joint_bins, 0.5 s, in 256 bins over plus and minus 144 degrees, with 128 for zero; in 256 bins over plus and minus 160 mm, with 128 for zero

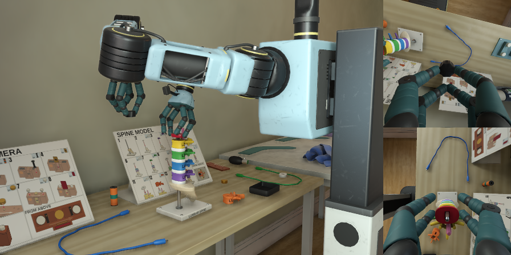R joints 78 12 -73 89 -96 83 -106, 448 96 281, -1 37 -93, 100 2 0, 39, tips 19 -28 131, 19 28 131, -19 31 132, -19 -31 132. L joints 107 68 -87 112 -81 102 145, 439 297 368, 8 2 -100, -19 98 0, 21, tips 19 18 130, 19 -19 130, -19 -5 126, -19 5 126. Torso joints 717. Base. Camera -386 934 466, 66 -73 -15, -74 -67 -1

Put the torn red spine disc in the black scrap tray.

132 134 133 134 133 133 133 92 128 128 128 128 128 128 128 127 128 128 130 128 128 128 128 128 128 128 128 14 128 128 128 128 128 128 128 128 128 128 128 128 128 128 128 128
